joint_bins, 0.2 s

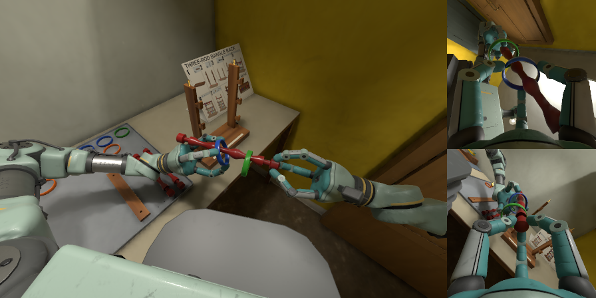R joints 71 68 -93 139 26 15 110, 342 -60 248, 16 99 4, 95 -16 26, 20, tips 0 -18 146, 15 9 146, -16 9 146. L joints 65 62 -101 124 26 53 -93, 363 83 236, 11 -92 39, 97 18 15, 63, tips 0 38 146, 34 -20 146, -35 -20 147. Torso joints 299. Base. Head 12 48. Camera 101 16 552, 65 14 -75, 21 -98 0

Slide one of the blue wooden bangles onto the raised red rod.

128 128 128 128 128 128 128 8 128 128 128 128 128 128 128 128 128 134 119 124 118 112 135 142 86 128 128 128 129 128 129 128 128 128 128 128 128 128 128 128
